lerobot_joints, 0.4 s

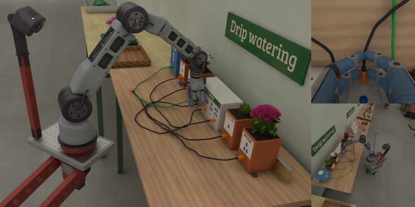R joints 35 31 96 0 49 -82, 794 -336 51, 5 -4 -100, 67 74 0, 0, tips 18 -3 147, 18 9 148, -18 13 146, -18 -12 146. Torso joints 329. Base. Camera -491 -860 777, 76 45 -47, 52 -85 4
{"j1.pos": 34.5, "j2.pos": 31.3, "j3.pos": 96.4, "j4.pos": -0.4, "j5.pos": 48.9, "j6.pos": -82.2, "grip.pos": 0, "thumb_x.pos": 18.3, "thumb_y.pos": -3.5, "thumb_z.pos": 146.7, "index_x.pos": 18.4, "index_y.pos": 9.2, "index_z.pos": 147.5, "middle_x.pos": -18.4, "middle_y.pos": 12.9, "middle_z.pos": 145.6, "ring_x.pos": -18.4, "ring_y.pos": -11.9, "ring_z.pos": 145.8, "t1.pos": 328.6, "forward.pos": 0.0, "left.pos": 0.0, "turn_left.pos": 0.0}

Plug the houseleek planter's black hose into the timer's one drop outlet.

{"j1.pos": 34.5, "j2.pos": 31.0, "j3.pos": 96.6, "j4.pos": -0.5, "j5.pos": 48.6, "j6.pos": -82.1, "grip.pos": 26, "thumb_x.pos": 18.4, "thumb_y.pos": -25.1, "thumb_z.pos": 146.9, "index_x.pos": 18.4, "index_y.pos": 25.4, "index_z.pos": 146.2, "middle_x.pos": -18.4, "middle_y.pos": 24.5, "middle_z.pos": 146.7, "ring_x.pos": -18.4, "ring_y.pos": -23.9, "ring_z.pos": 146.9, "t1.pos": 328.7, "forward.pos": 0.0, "left.pos": 0.0, "turn_left.pos": 0.0}
